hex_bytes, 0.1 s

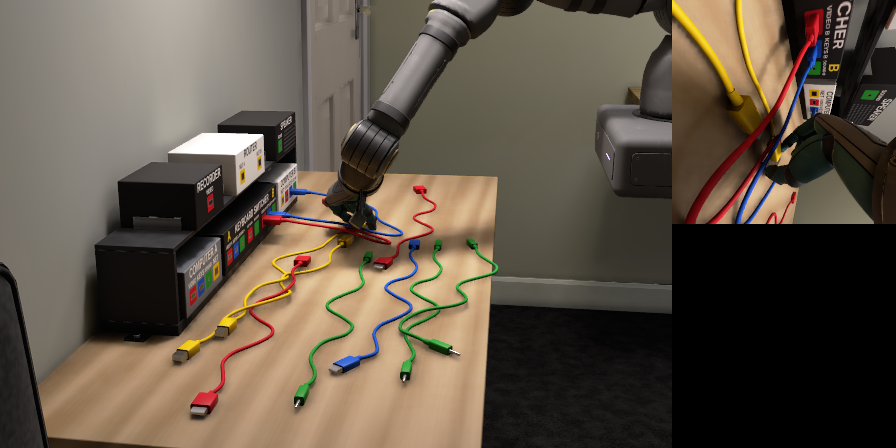R 35 394 1380, 43 74 51, -77 0 64, 13, tips 12 22 104, 12 58 105, 5 36 62. Base. Camera 1165, 0 28 96, 100 1 0

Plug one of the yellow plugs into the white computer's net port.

8217FF7E3800800800D7E80080080080E7F2803800800800800800800
